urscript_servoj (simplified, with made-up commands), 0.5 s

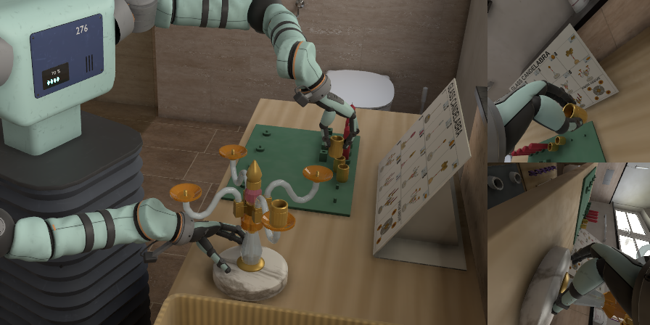R joints 40 29 -68 94 4 -26 -4, 468 35 36, 80 14 -59, -12 99 8, 80, tips 2 -6 103, 13 88 104, 3 85 105. L joints 69 62 -63 100 82 -106 125, 557 284 218, 0 -1 -100, -79 -62 1, 22, tips 13 -21 104, 20 -55 105, 5 -57 105. Torso joints 290. Base. Camera 1036 -834 818, -47 74 -48, 84 55 2
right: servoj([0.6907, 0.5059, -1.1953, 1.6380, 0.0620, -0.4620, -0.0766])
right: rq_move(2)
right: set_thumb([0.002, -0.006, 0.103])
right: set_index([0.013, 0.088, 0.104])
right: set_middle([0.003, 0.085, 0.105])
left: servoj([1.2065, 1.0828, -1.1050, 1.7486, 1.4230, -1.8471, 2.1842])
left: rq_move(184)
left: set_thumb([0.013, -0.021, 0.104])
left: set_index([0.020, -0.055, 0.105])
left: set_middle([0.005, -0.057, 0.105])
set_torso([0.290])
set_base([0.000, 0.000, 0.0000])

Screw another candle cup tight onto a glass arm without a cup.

right: servoj([0.6921, 0.5009, -1.2013, 1.6205, 0.0642, -0.4574, -0.0771])
right: rq_move(7)
right: set_thumb([0.013, -0.006, 0.105])
right: set_index([0.018, 0.085, 0.105])
right: set_middle([0.003, 0.084, 0.105])
left: servoj([1.4940, 0.7772, -1.2030, 1.5091, 1.7417, -2.2031, 2.5930])
left: rq_move(232)
left: set_thumb([0.014, -0.039, 0.099])
left: set_index([0.019, -0.047, 0.103])
left: set_middle([0.005, -0.047, 0.102])
set_base([0.000, 0.000, -0.0003])
